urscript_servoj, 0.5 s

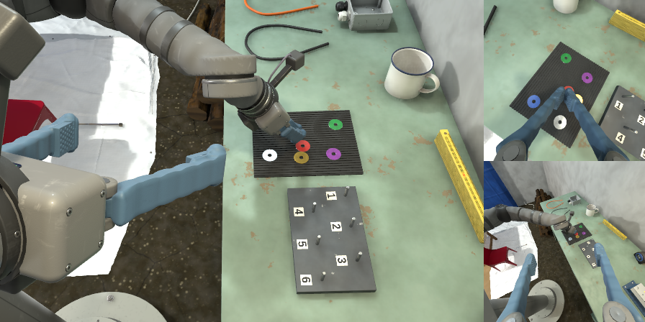R joints 65 60 -9 141 -115 113 -8, 379 -193 414, 55 55 -63, 72 -69 3, 124. L joints 77 14 -90 80 -158 87 47, 685 6 44, 53 -1 -85, -2 -100 0, 0. Camera 372 -427 692, 24 53 -82, 89 -45 -3
servoj([1.1323, 1.0491, -0.1603, 2.4647, -2.0155, 1.9643, -0.1323]) # right
rq_move(0) # right
servoj([1.3375, 0.2436, -1.5682, 1.3978, -2.7587, 1.5112, 0.8128]) # left
rq_move(255) # left

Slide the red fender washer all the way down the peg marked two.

servoj([1.1309, 1.0490, -0.1589, 2.4645, -2.0149, 1.9636, -0.1326]) # right
servoj([1.3662, 0.2406, -1.6320, 1.3915, -2.7107, 1.4598, 0.8652]) # left
rq_move(254) # left
